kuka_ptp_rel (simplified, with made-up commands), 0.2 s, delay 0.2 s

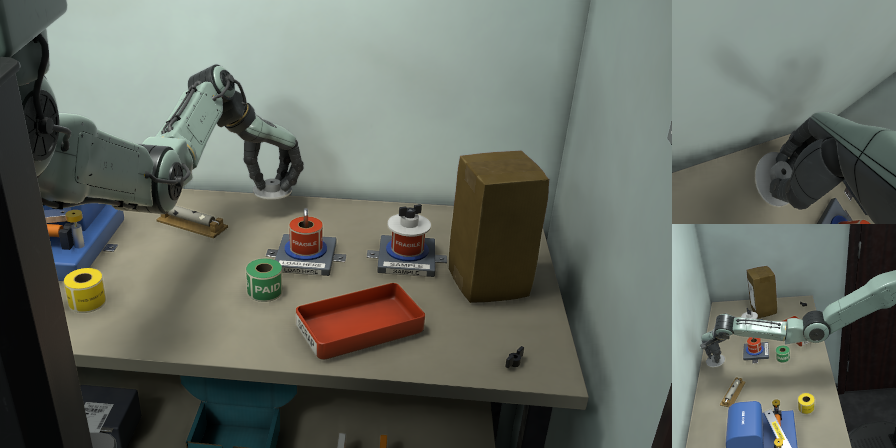R joints 10 51 50 -30 -78 53, 827 -215 968, 1 0 -100, 46 -89 0, 25, tips 19 33 148, 27 76 151, 5 78 150, -16 71 146. Torso joints 683. Base. Camera -583 -326 1668, 87 -2 -50, -1 -100 1

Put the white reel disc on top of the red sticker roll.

PTP_REL {A1 2.08, A2 -3.85, A3 10.27, A4 3.81, A5 -2.94, A6 -9.05}
GRIP(9.9)
